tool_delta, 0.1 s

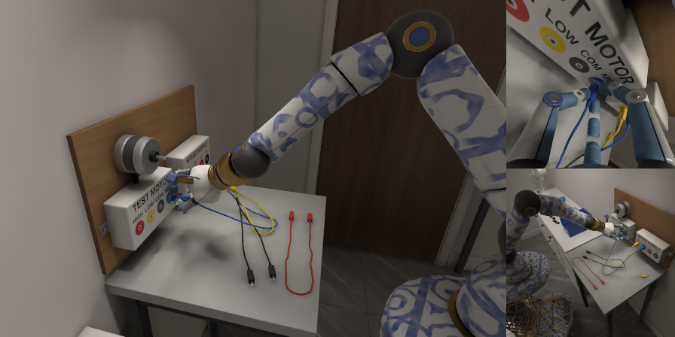R -171 388 636, -68 61 41, 19 -40 90, 18, tips 0 -8 144, 20 11 147, -13 15 151. Camera 505, 1 43 90, 100 -2 0

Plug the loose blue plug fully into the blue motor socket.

R497501497498517496509t500492501i504502500m494500498
